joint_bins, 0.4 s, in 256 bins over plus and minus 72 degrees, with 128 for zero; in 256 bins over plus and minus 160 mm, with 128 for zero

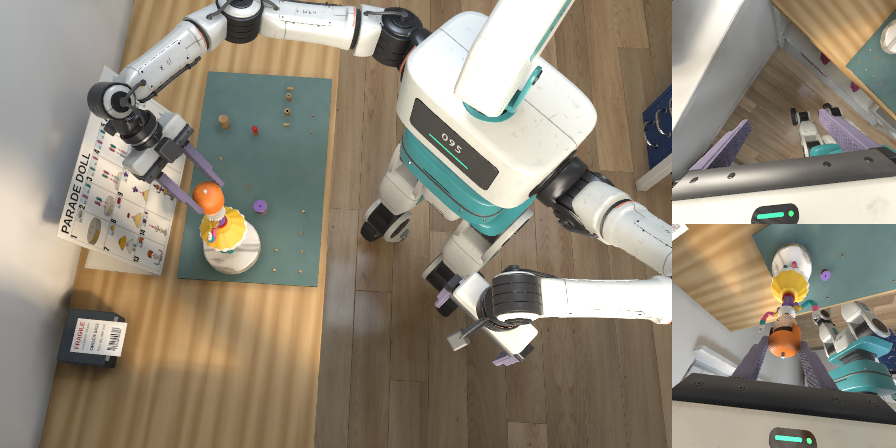R joints 105 47 -95 57 -49 101 93, 528 -277 356, -14 56 -82, -97 -24 0, 57. L joints -18 133 42 113 -46 88 -135, 357 258 403, 0 0 -100, 0 -100 0, 128. Torso joints 389. Base. Camera 663 206 1436, -24 -23 -94, -73 69 2

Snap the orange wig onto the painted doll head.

124 130 128 131 127 123 126 94 128 128 128 128 128 128 128 255 128 128 128 128
